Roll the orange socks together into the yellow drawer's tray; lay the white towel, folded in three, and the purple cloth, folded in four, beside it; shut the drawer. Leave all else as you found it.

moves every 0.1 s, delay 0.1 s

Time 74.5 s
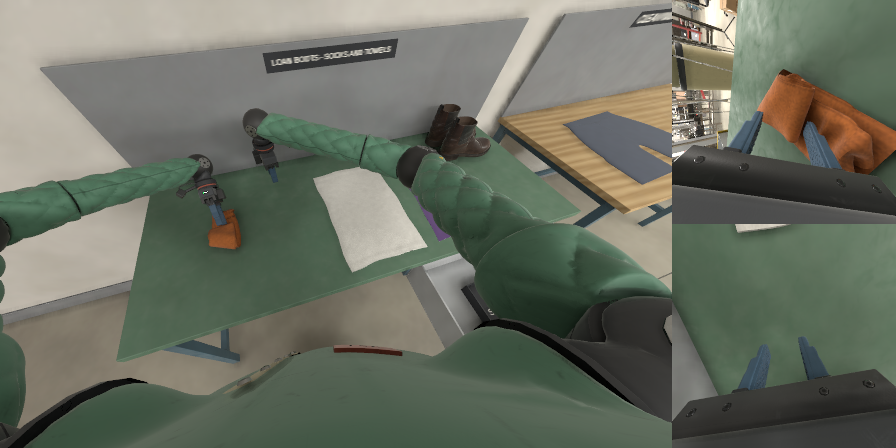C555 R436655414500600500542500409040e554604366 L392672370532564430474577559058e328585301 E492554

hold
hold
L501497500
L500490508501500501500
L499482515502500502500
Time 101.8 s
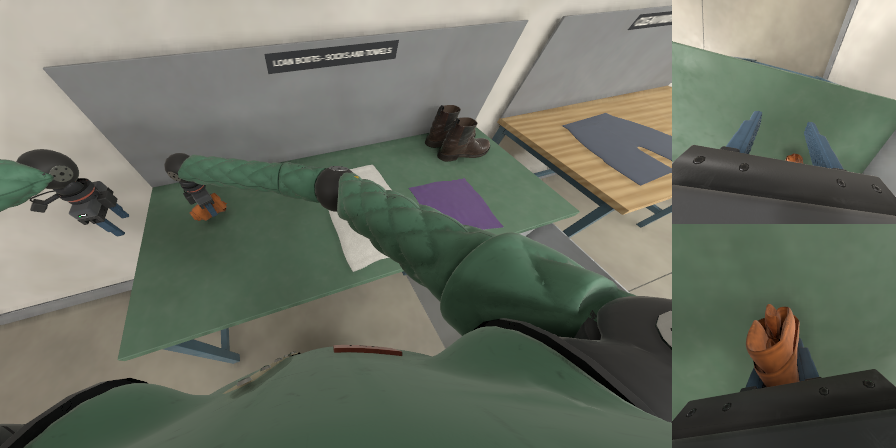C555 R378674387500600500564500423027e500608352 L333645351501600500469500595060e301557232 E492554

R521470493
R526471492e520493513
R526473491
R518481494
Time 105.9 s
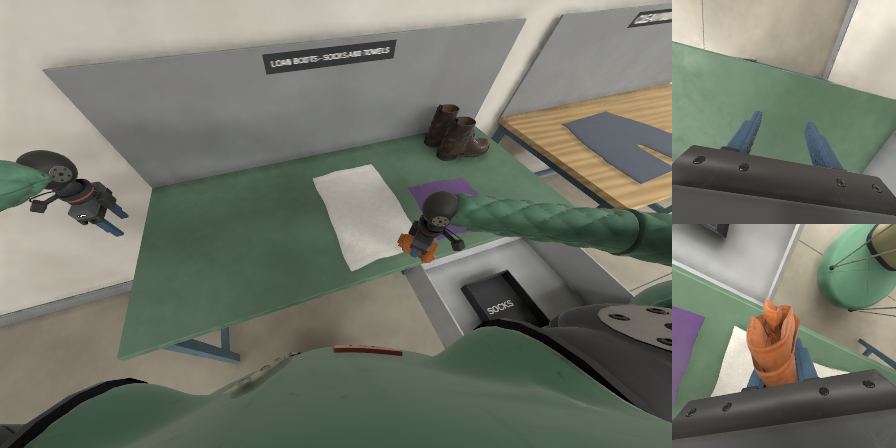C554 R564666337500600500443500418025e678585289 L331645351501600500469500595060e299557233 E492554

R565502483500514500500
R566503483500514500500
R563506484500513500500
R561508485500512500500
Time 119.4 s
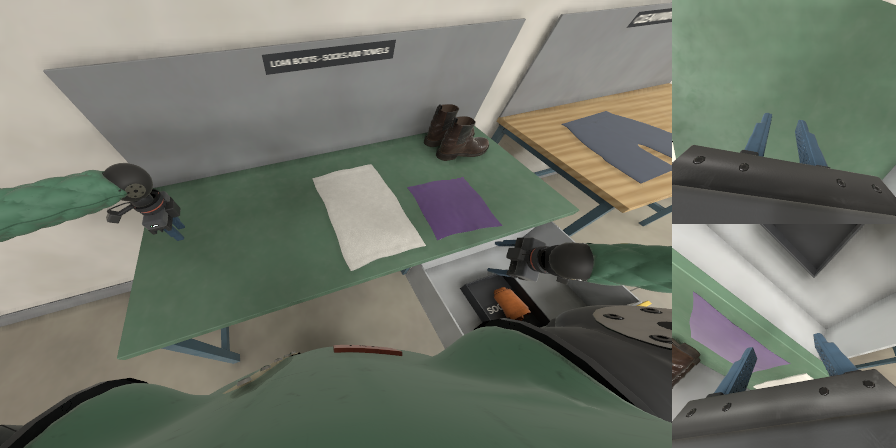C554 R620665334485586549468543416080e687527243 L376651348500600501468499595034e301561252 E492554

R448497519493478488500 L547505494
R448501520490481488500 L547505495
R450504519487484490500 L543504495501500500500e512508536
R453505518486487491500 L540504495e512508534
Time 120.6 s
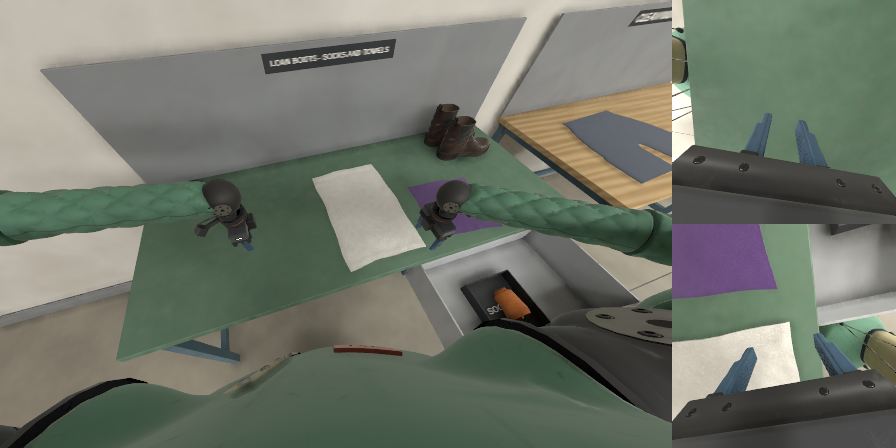C555 R573669353498600505532505405080e678586284 L430657341499600502468497595034e317573292 E492554

L546505495e532515542
L547505496e535513543
L546505496
L546505494
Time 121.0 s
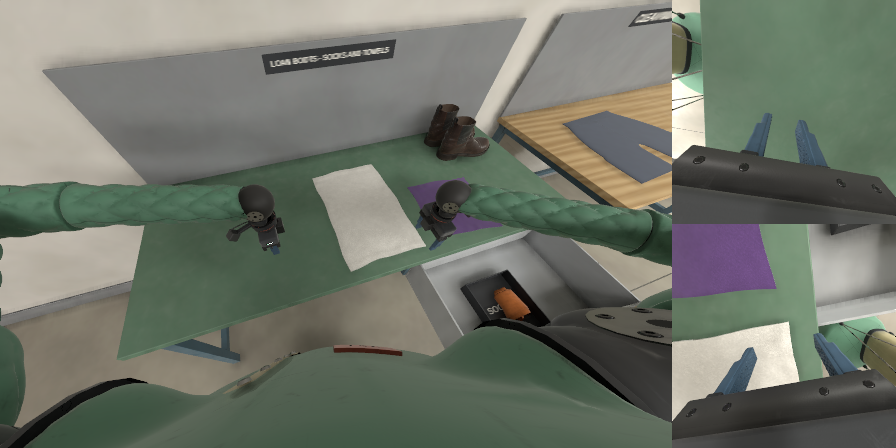C555 R573669353498600505532505405080e678587285 L449660340499600503468497595034e330579310 E492554

L546505493501500500500
L546504494
L546505495e543515533
L546505495
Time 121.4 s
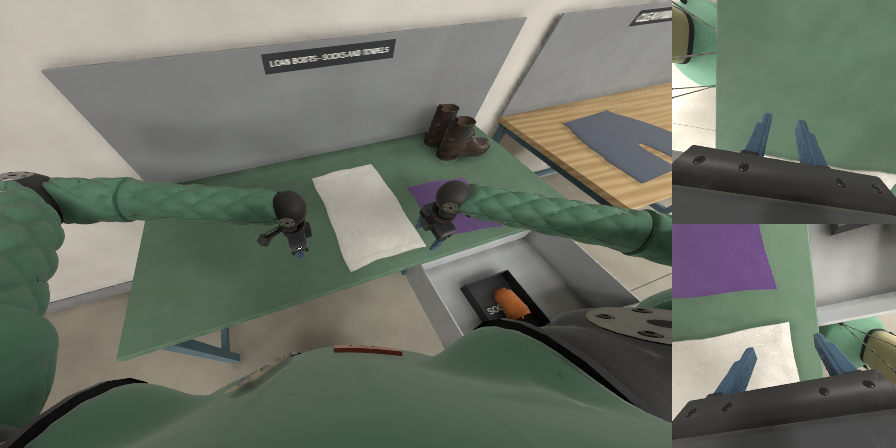C555 R572669353498600505532505405080e678587284 L468662338499600504468496595034e346587324 E492554

L545504496
R499498499 L546505495
L546505495501500500500
L546505494e548513523
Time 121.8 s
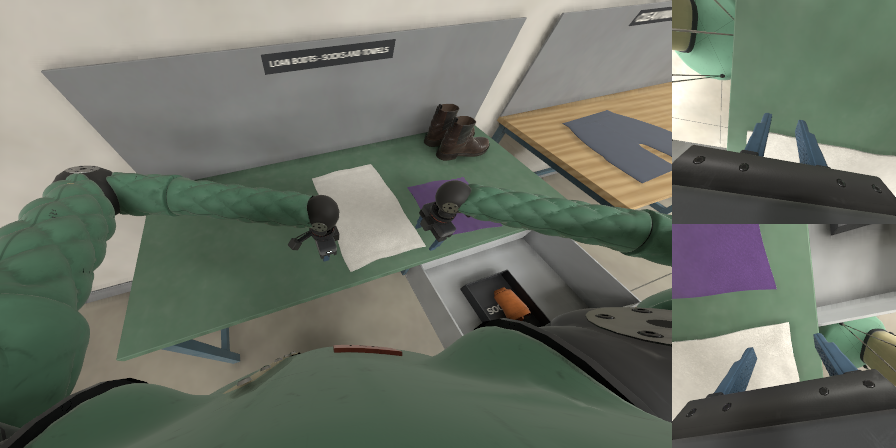C555 R572669353498600505532505405080e677587284 L488665336499600503468496595034e364593335 E492554

L547504494
L547504495
L544504495
L532503496
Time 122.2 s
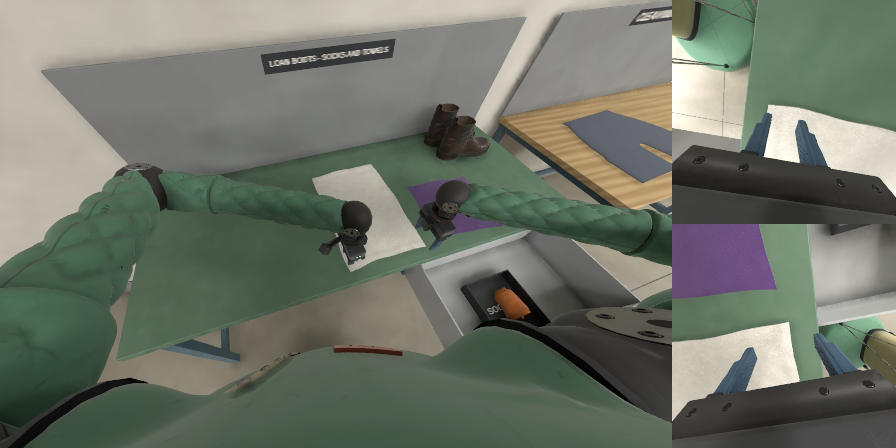C555 R572669353498600505532505405080e677587285 L507667334498600504468495595034e384599344 E492554

hold
L502499499501500499500
hold
R499499499500500500460 L499499498
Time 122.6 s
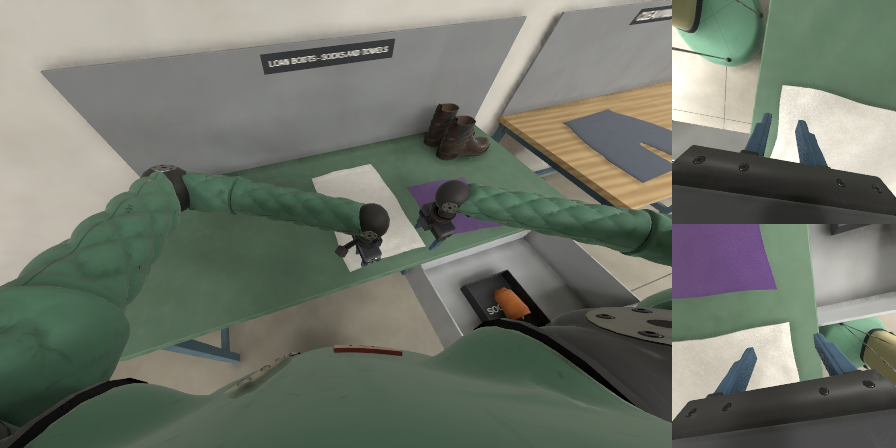C555 R571669353498600505532505405080e676587285 L515668333498600505468495595034e392601346 E492554

R497507499500499500460 L498506499
R492517500500499500460 L496517499500499500500
R490522500500499500473 L495523500
R491522500500499500500 L495522500500499500500
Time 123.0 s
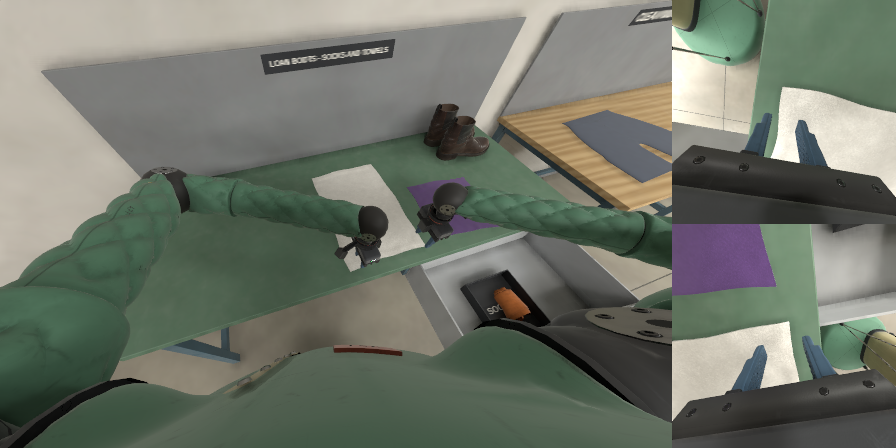C555 R570672353498600504532505406041e676590286 L515672333499600505468495595034e392603345 E492554

R495519500 L496519500e501507497
R497517499 L498517499
R499511499 L499511499
R500504499
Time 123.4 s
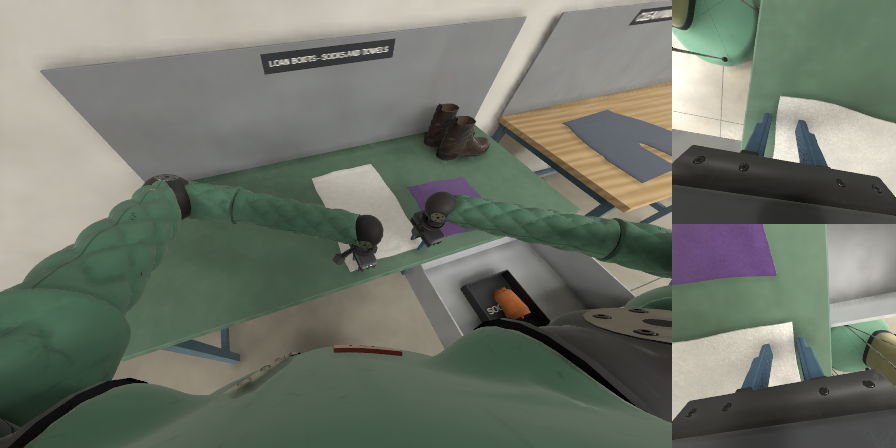C555 R568681354498600504533505406034e673595287 L514681333498600505467495594034e391607343 E492554

L499500499
hold
R500500499500500500490 L499500499500500500466
R500500499500500500490
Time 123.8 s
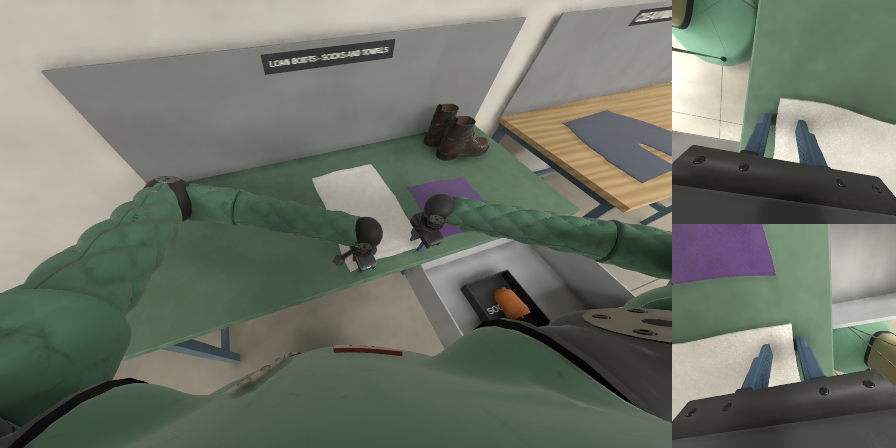C555 R568682354498600505533505406034e673596287 L514682334498600505467495594034e391607343 E492554

R500500499500500500490
R499500498500500499490
R499500498500500499490
R499501498499500500492
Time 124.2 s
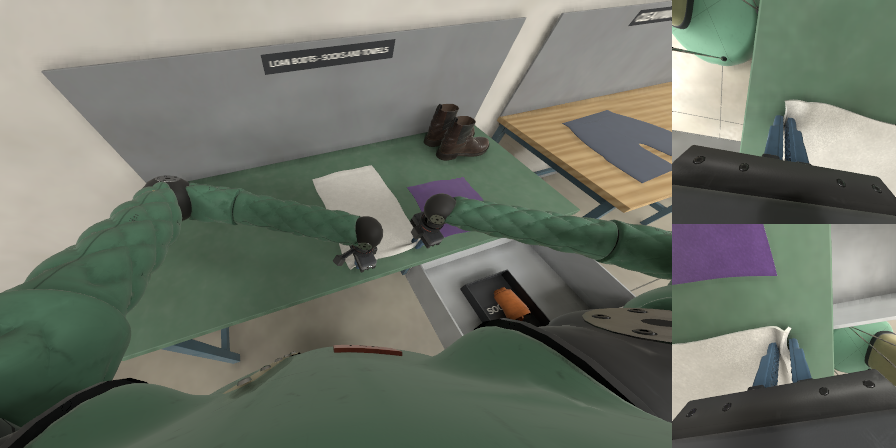C555 R568682354498600505533506406015e673596287 L514681334499600505467495594005e391607343 E492554

R500501498499500500493
R500501498500500500495
hold
hold
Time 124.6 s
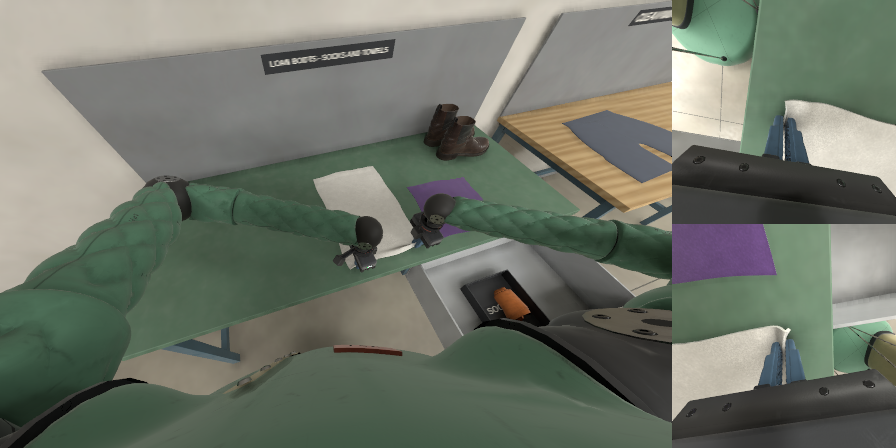C555 R568682354498600505533506406006e673596287 L514681334499600505467495594005e391607343 E492554

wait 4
R500500498499500499500
R498491503498500499500 L497493504499500500500
R496477511497500499500 L495479511497500499500
R493468518495500498500 L492470519495500498500
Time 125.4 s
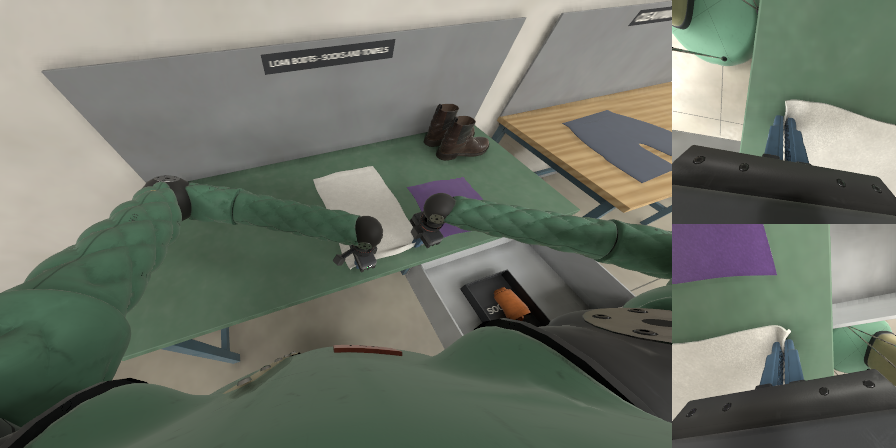C554 R568681355498600504533505406004e673596288 L514680334499600505467495594003e391607344 E492554

R490467522494500497500 L490468522494500498500
R488471528491500496500 L488471528492500497500
R487474535488500496500 L486474534489500496500
R485481539487500495500 L484481539487500495500e484489497
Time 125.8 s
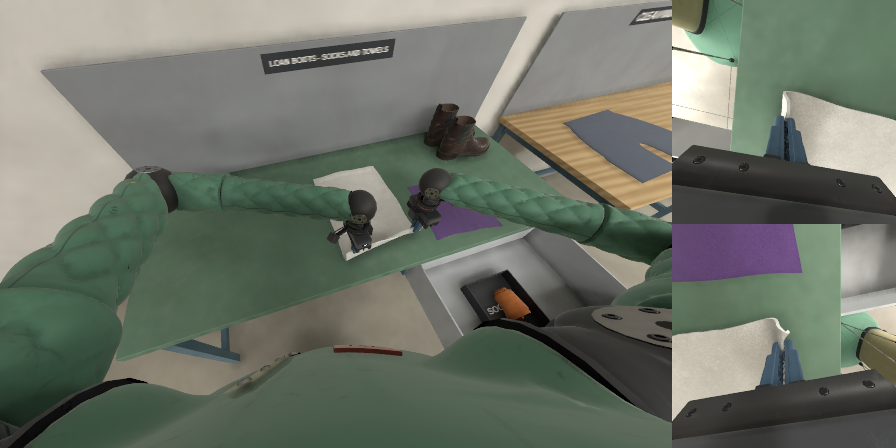C555 R565669364501600495533495406004e668599297 L510668344502600496467505594003e384600344 E492554

R485485541487500494500 L484485541486500495500
R484492541487500494500 L483492542486500495500
R485499541487500495500 L484500540487500495500
R484507540487499495500e456504549 L483508540487499495500
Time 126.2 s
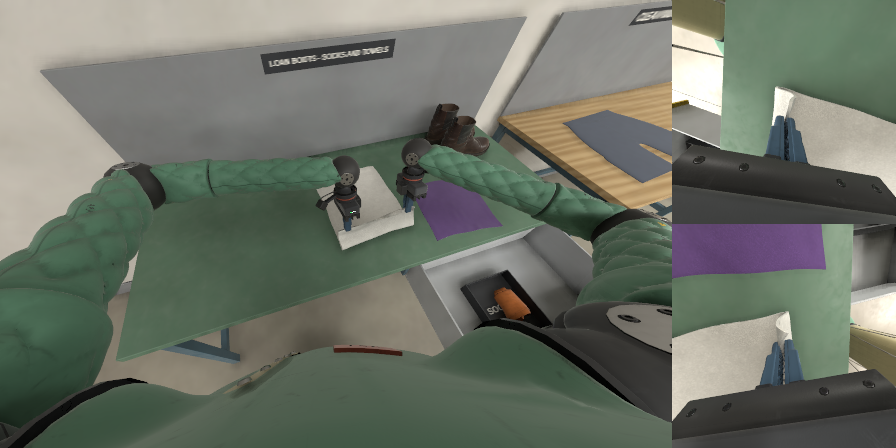C555 R559663381508597476532475409004e653607315 L504663361508597476468525591003e378596342 E492554

R484512540487500495500e457488553 L483512540488499496500
R485513539489500495500e458480552 L484514539489500496500
R488514535490500496500e460481545 L486515533490500496500
R490515529492500497500e462482539 L489516528491500497500
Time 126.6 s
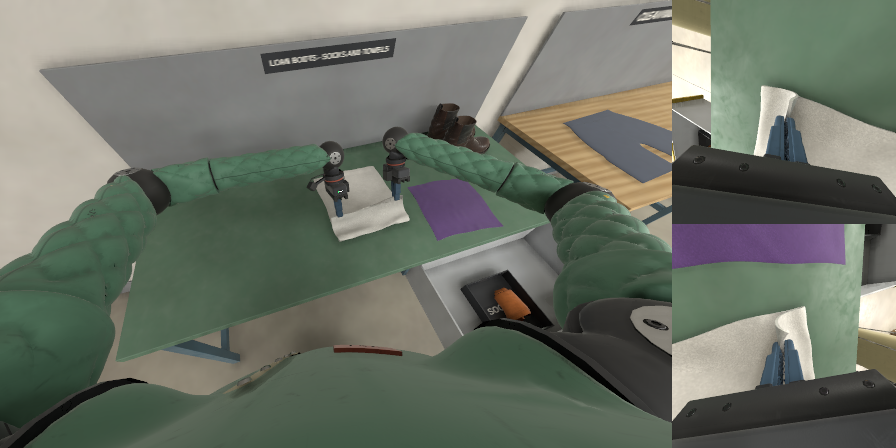C555 R553668397514590458530456415004e638604334 L498667377514590459470543585003e380600340 E492554

R491515523494500497500e464483534 L491515523493500497500
R492515521495500497500e463489530 L492515521494500498500
R491515520494500498500e460493528 L491516519495500498500
R494510514496500498500e467495522 L494512513496500499500
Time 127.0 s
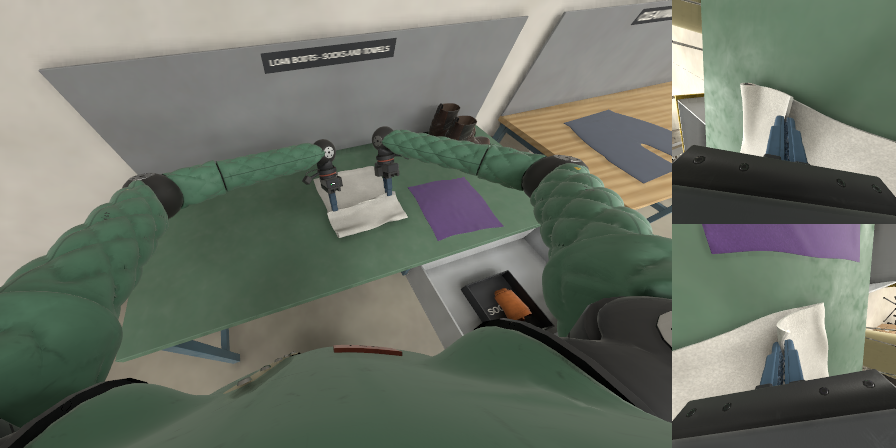C555 R550675408518584449528446421004e625596347 L494674388518584449472554579003e385604340 E492554

R497503507 L496505506
R500499500500500500500
hold
hold
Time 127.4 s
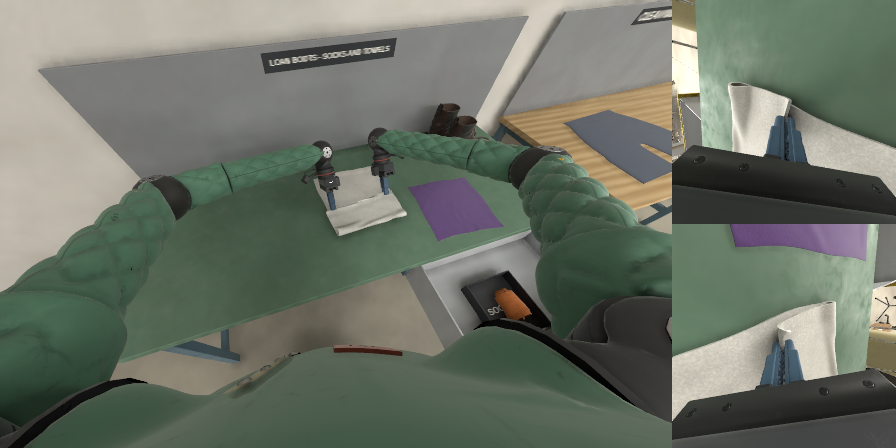C555 R548678412519582446528443423004e620594351 L493678392519582446472557577003e388606340 E492554

hold
hold
R499499499 L498499498
L498499498
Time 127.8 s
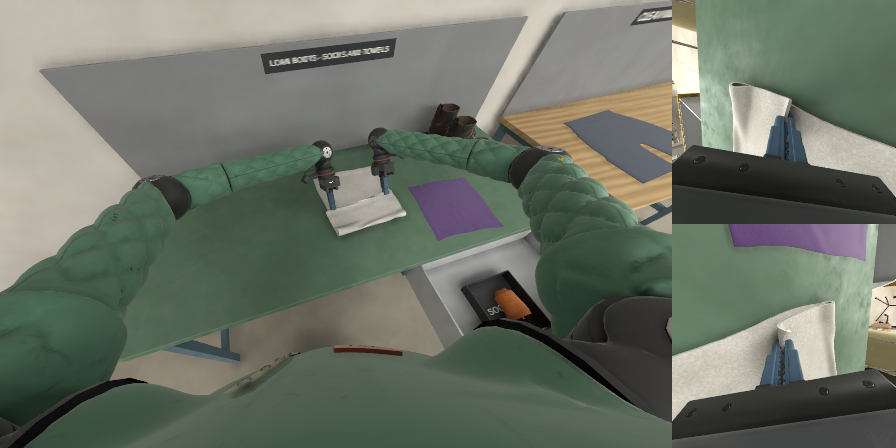C555 R548678412518582446528443423004e619594351 L493678392519582446472557577003e388606341 E492554

hold
hold
R500498499500500499524 L499498499500500500526
hold
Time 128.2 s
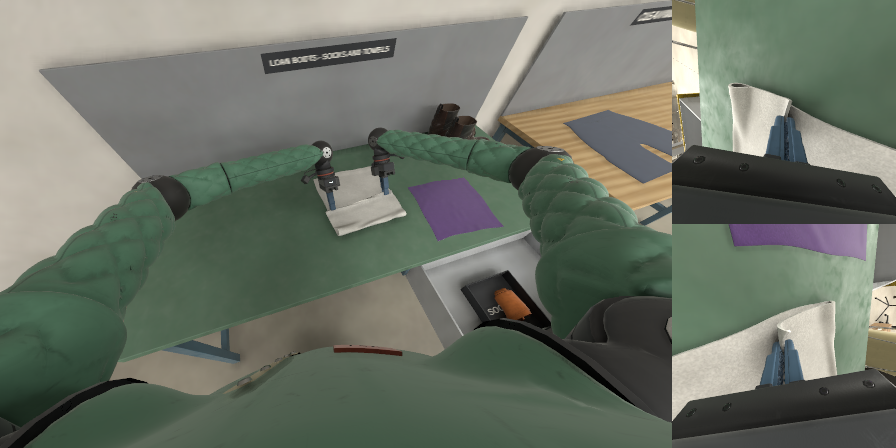C555 R548678412518582446528443423004e619594351 L493678392519582446472557577003e387606340 E492554

R499498499
L499499498
hold
hold
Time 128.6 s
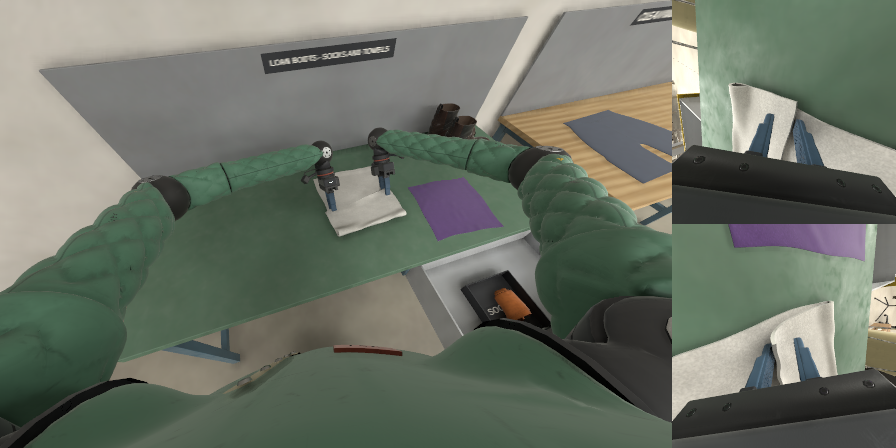C555 R548678412519582446527442423028e619594351 L493678392519582446472557577029e387606340 E492554

R498497502 L498497502
R495492511 L495491511
R491487521501500501500 L491487521501500500500
R488485528505500502500 L489486529504500501500
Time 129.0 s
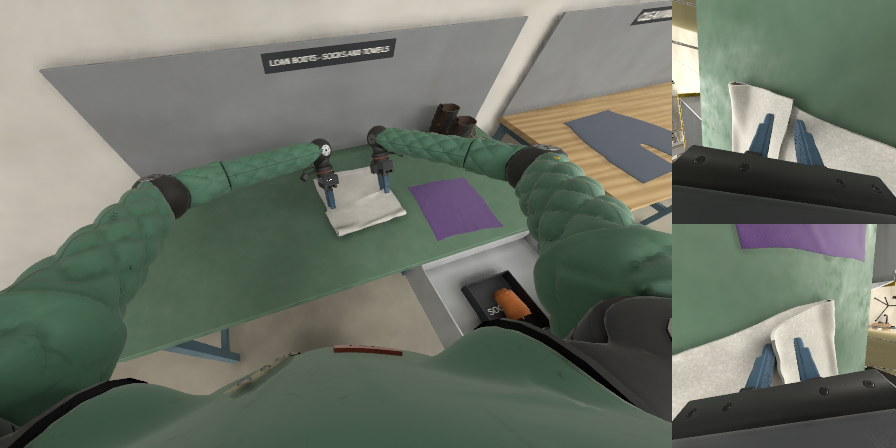C555 R547676416519582446527442423028e617594352 L491676395519582446472557577029e388605341 E492554

R486488533509500503500 L488488534509500503500e513484512
R484490540515500505500e478494513 L486489541515501505500e512478513
R482491546519500507500e480493512 L483491548520500507500e511477513
R481491549522500508500 L482492550522500508500e511480511
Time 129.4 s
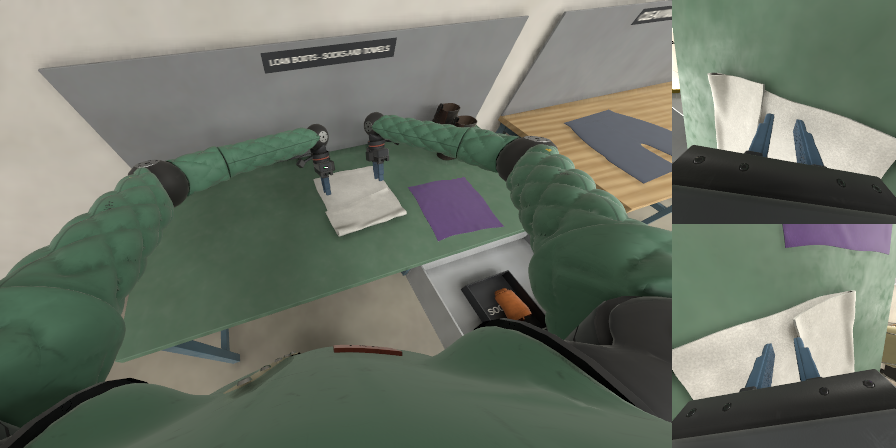C555 R542672431514590459530456415028e612591356 L486672411515590459470544585029e390598344 E492554

R480493549523500508500 L482492550522500508500e512482510
R480491549523500507500 L482491550522500508500e513483510
R482491544520500507500 L483492546520500507500
R490494525512500504500 L490495526512500504500
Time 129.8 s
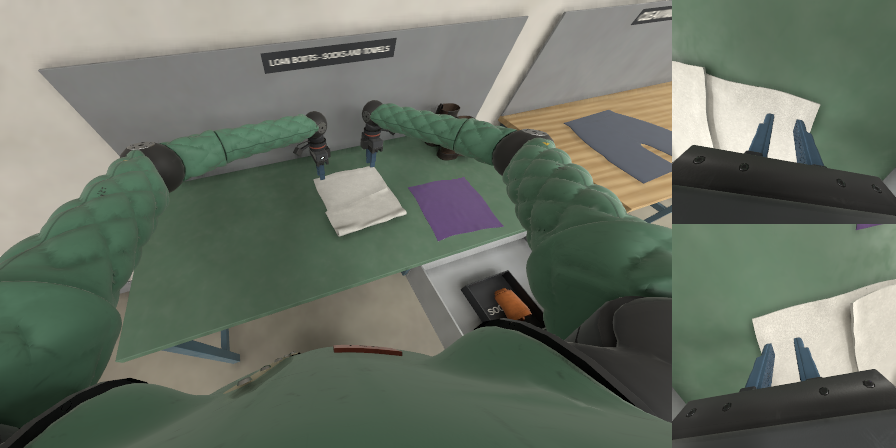C555 R534669452504599488533487407028e609588359 L480669432504599488467513594029e391588348 E492554

L496497508
hold
hold
hold
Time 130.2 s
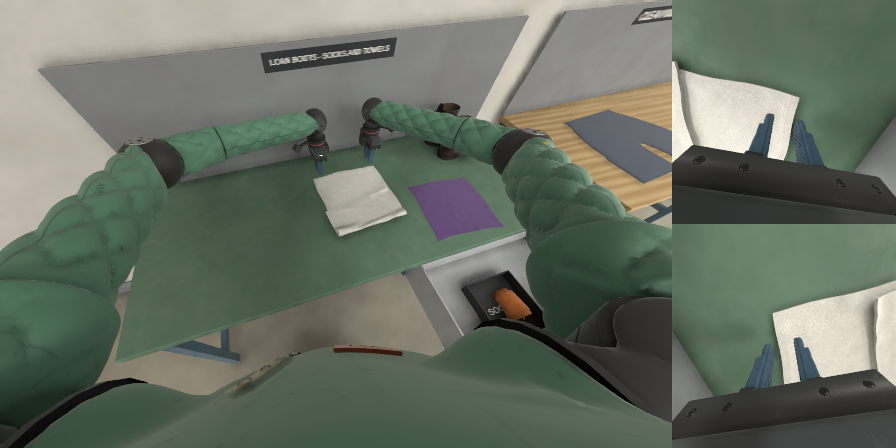C555 R532668456502600495533494406028e608588359 L478668436502600495467506594029e391586348 E492554

R499498499
L499499498
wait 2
R503514500500501500506 L500514502500501500506
R505530501 L499530504
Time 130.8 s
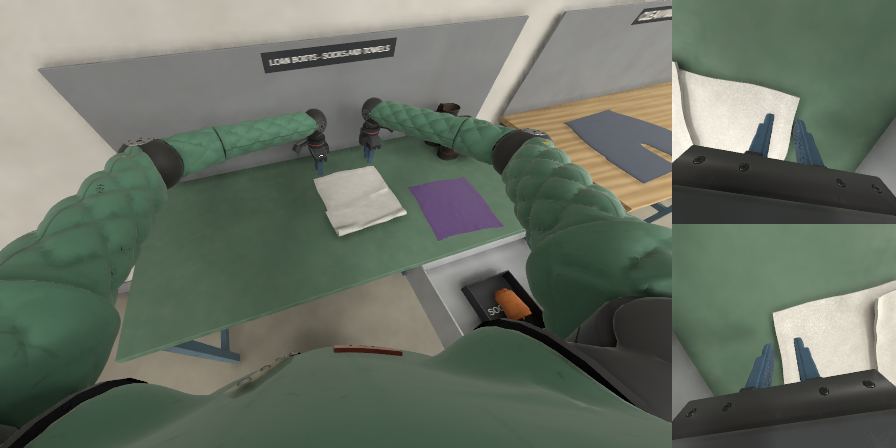C555 R532668456502600495533495406028e608588359 L478668436502600495467506594029e391586348 E492554

R504535501500501500500 L500535503500501500500
R501526500 L499526501e520515502
R500512498 L499513499e515508502
Le513506502
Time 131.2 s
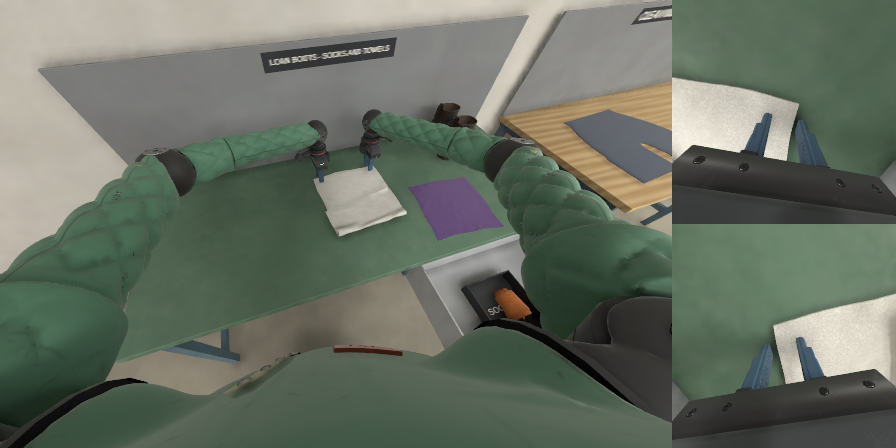C555 R534681457501600494532494405034e605594358 L478681438502600494468506595035e395592348 E492554

R500501497
hold
hold
hold
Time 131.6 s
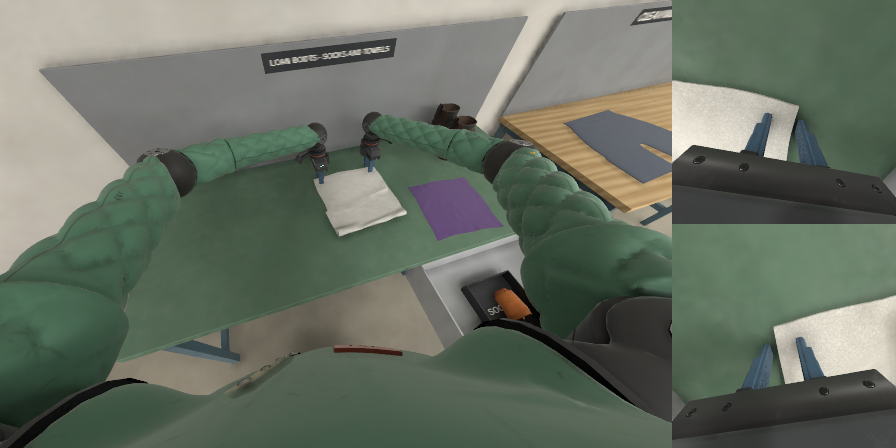C555 R534682457501600495532495405034e605595359 L478682438502600495468506595035e396593348 E492554

R500500499500500500466 L499499499500500500465
hold
hold
hold
R499501498 L499500499
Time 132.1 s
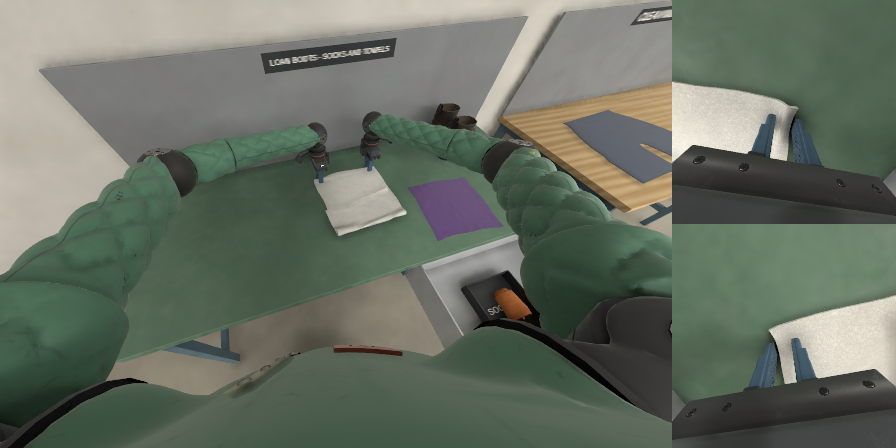C555 R534682457501600494532494405012e605595359 L478682438502600494468506595014e396593349 E492554

hold
hold
hold
hold
hold
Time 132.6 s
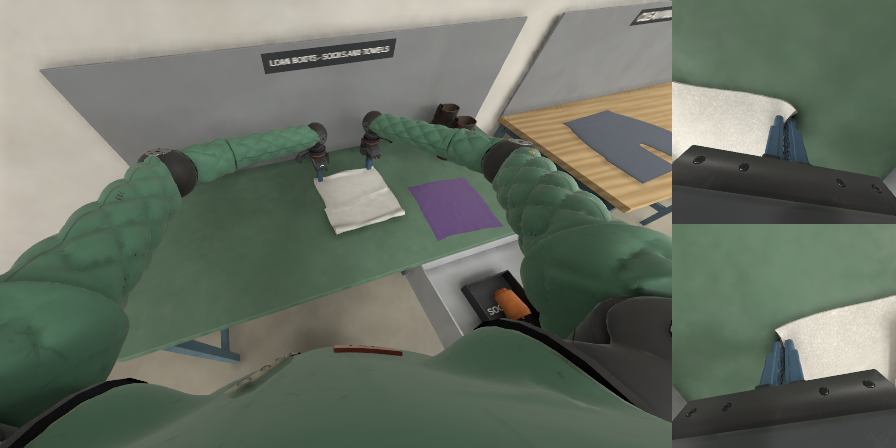C555 R534681458501600495532494405005e605595359 L478682439502600494468506595004e396593349 E492554

R500497494501500500500 L500493495501500500500
R502484488503500501500 L503481489503500501500
R505473482504500501500e521490494 L505469482504500501500
R506466479505500501500 L506465478505500502500
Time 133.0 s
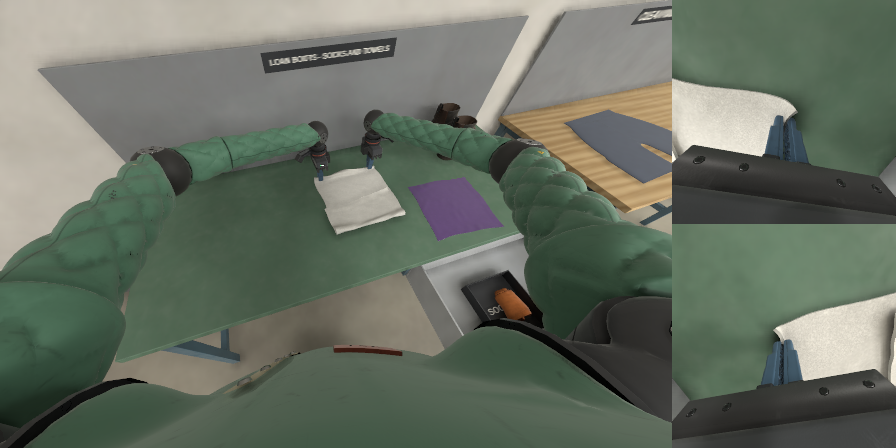C555 R535678454501600497532497405003e609593357 L479677435501600497468503595004e394591347 E492554

R508466474506500502500 L507468473506500502500
R510472467509500504500 L509473467508500503500e489488499
R512478463510500504500 L511479463510500504500e489488498
R514482460511500504500 L513482461512500504500e490490498
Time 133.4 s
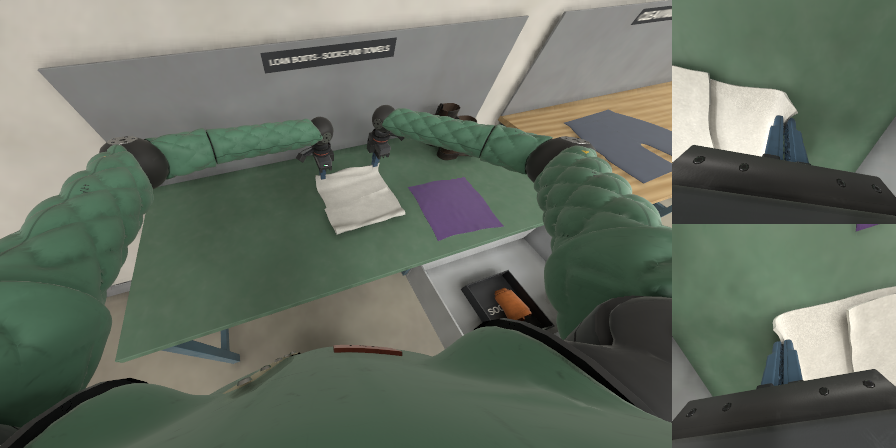C555 R539665443497600508532509406003e625588350 L483665424497600508468492594004e384584347 E492554

R514486460512500504500 L513486460512500504500
R514492459512500504500 L512492459511500504500
R513498459511500504500 L512499458511500504500
R513506458511500504500 L512506458511500504500
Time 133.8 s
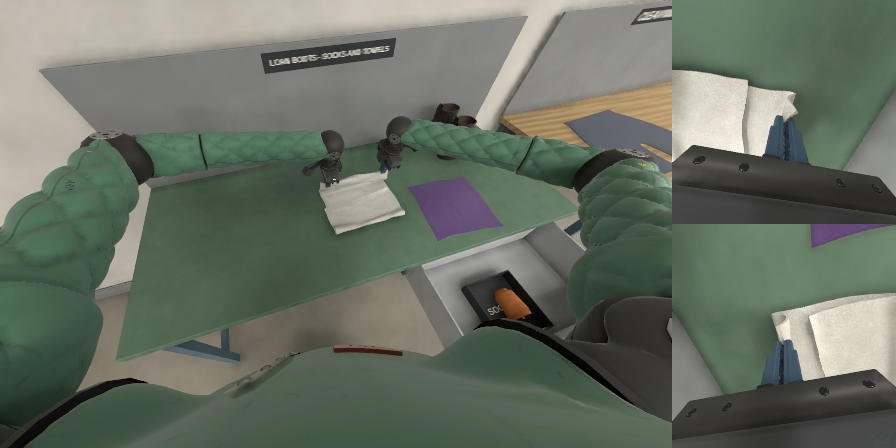C555 R544661427492597525531526409003e644585336 L488661408492597525469474592004e378580346 E492554

R514511458511500504500 L513511459511500504500e509509502
R514513459511500504500 L513513460511500504500e512510503
R514514461511499504500 L512514461511500504500
R511514466510499503500 L510514465509500504500
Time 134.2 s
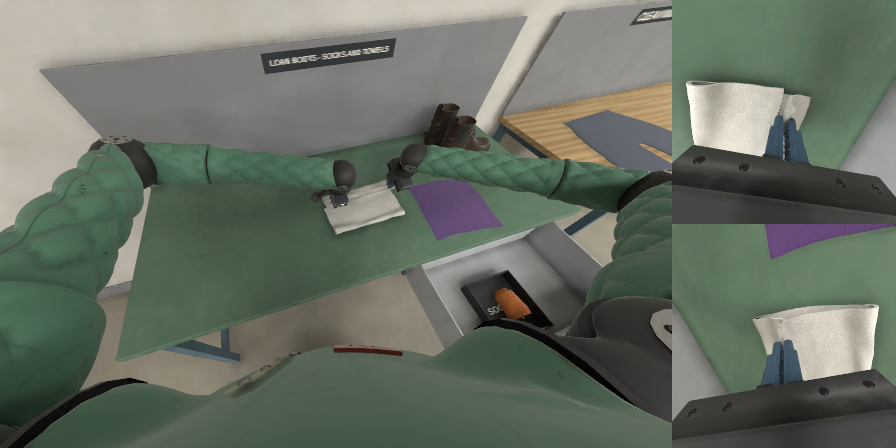C555 R550666410487591540529542414003e658586320 L493666391487591540471458586004e380583346 E492554

R509514471508500503500 L508513470508500503500
R508514474507500502500e511502482 L507514474507500503500
R507513477506500502500 L506514477506500503500
R507513478506500502500 L506513478506500502500
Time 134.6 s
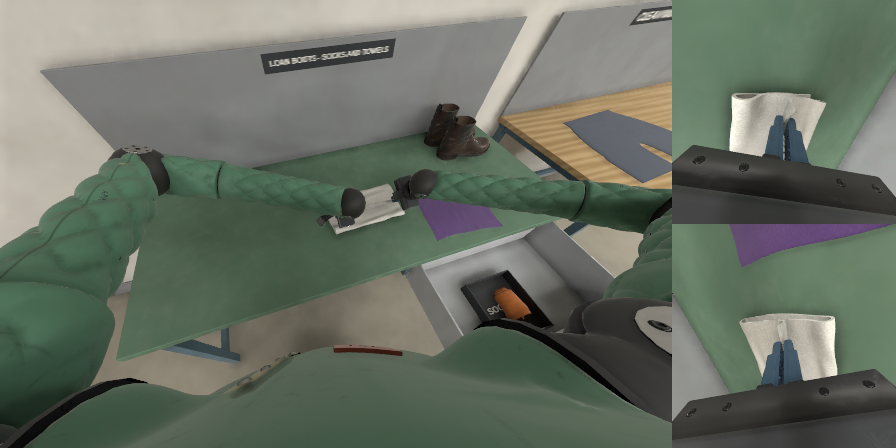C555 R554672399483585550528552420003e665587309 L497672380483585550473448581004e384589347 E492554

R506511482505500502500 L505510481505500502500e513510502
R503504490
L500500497
hold
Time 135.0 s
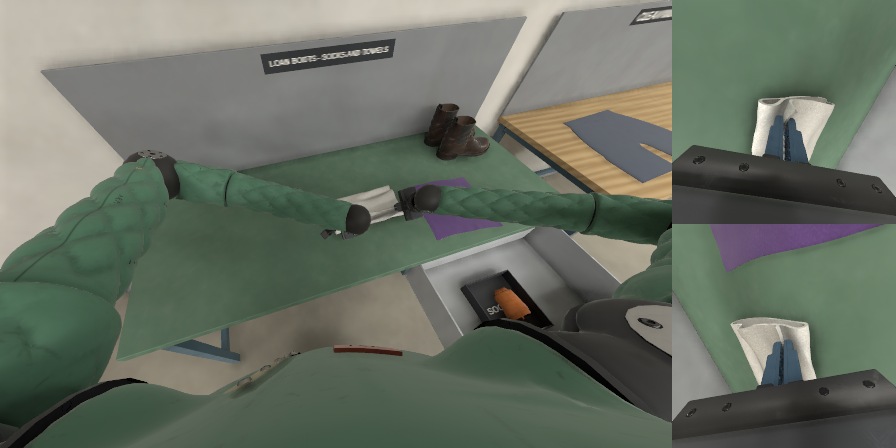C555 R555676393481582554526557422003e668588303 L499675374482582554475443578004e388593348 E492554

hold
hold
hold
R500498499501500500526 L499498499501500500524
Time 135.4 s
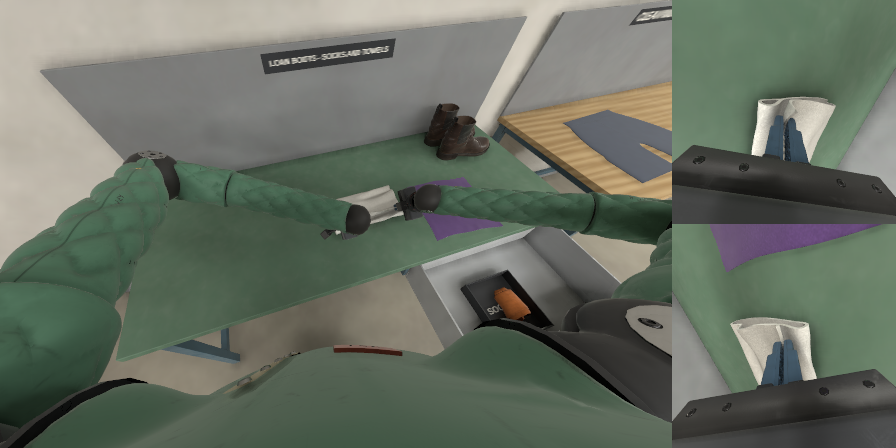C555 R556676393481582554527557422003e668588303 L499676374482582554474443578004e389593347 E492554

L499498499
hold
hold
hold
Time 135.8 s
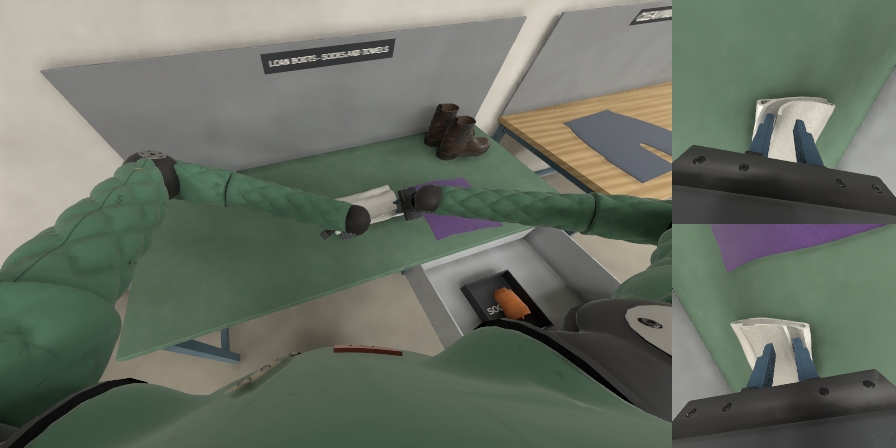C555 R556676393481582554527558423029e668588303 L499676374482582555474442578028e388593347 E492554

hold
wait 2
R501495492 L502495492
R505488481499501499500 L506488481
R503484477495501498500 L510484479495500498500
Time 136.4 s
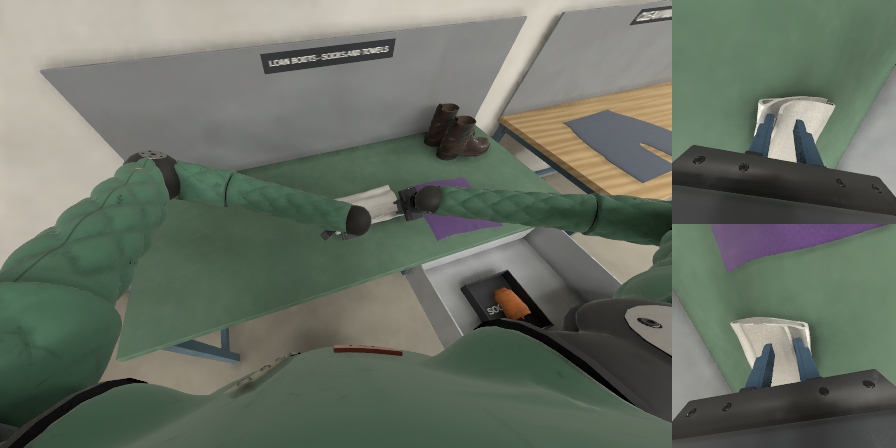C555 R556675391481582554527557423029e669587302 L499675372482582555474442578028e389593347 E492554

R495483482487500495500 L514483488486500495500
R483484491477500492500 L516485501477499492500e498497500
R475484498470500490500 L518485510470499490500
R477487500474500491500 L515487512474500491500
